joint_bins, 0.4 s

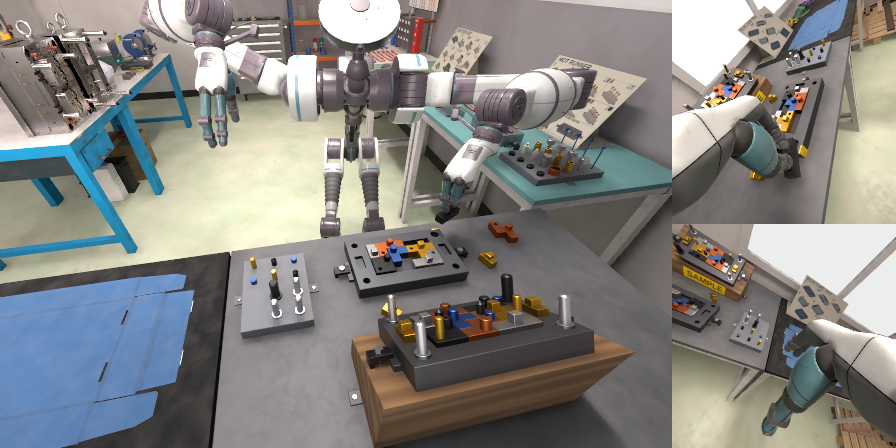R joints 47 117 16 130 102 -66 47, 551 -338 284, 0 0 -100, 100 0 0, 119, tips 21 -14 152, 30 130 154, 6 130 155. L joints 143 72 -96 127 87 -59 21, 637 226 107, 2 0 -100, -79 61 -1, 0, tips 21 -44 153, 25 -74 155, 8 -50 83. Torso joints 279. Base. Camera 1270 -65 573, -77 -1 -64, 0 100 -1

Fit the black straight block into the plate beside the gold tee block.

128 128 128 128 128 128 128 255 128 128 128 128 128 128 128 128 128 119 99 130 101 162 141 65 0 128 128 128 128 128 128 128 128 128 127 128 128 128
